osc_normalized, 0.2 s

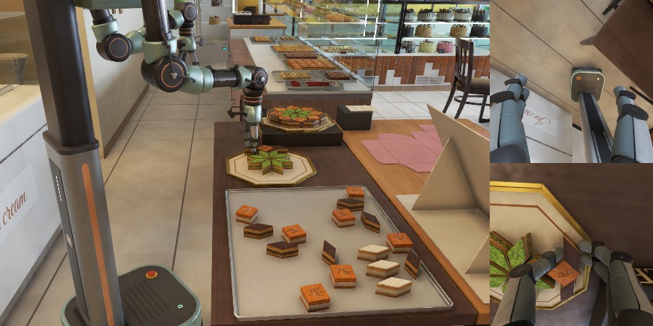R 404 -224 34, 0 0 -100, 50 87 0, 22, tips 0 -20 146, 12 18 146, -12 21 147. L 436 219 202, 0 0 -100, 0 -100 0, 126, tips 0 75 145, 12 -74 147, -12 -74 147. Base. Camera -428 -1210 546, 58 71 -41, 78 -63 1

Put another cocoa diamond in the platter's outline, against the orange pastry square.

[0.008, -0.057, -0.006, 0.000, 0.000, 0.000, 0.89, 0.000, 0.000, 0.000, 0.000, 0.000, 0.000, 0.000, 0.000, 0.000, 0.000, 0.000, 0.000, 0.000, 0.000, 0.000, -1.00, 0.000, 0.000, 0.000, 0.000, 0.000, 0.000, 0.000, 0.000, 0.000, 0.000, 0.000, 0.000]
